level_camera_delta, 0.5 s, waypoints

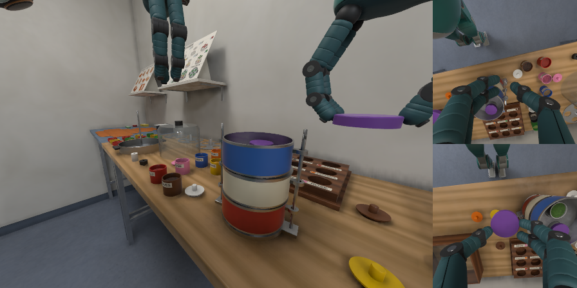R 157 1 153, 0 100 0, -66 0 75, 42, tips 0 -29 145, 12 31 146, -12 28 146. L -81 -56 253, -1 100 0, -48 -1 88, 17, tips 0 18 146, 12 -16 147, -12 -17 147. Base. Head 46 14. Camera 230, 0 25 97, 100 0 0

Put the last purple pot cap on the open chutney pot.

R499500500500500500485t500503499i500496500m500501500 L499500500500500500499t500500500i500500500m500500500 B479578500 E500500
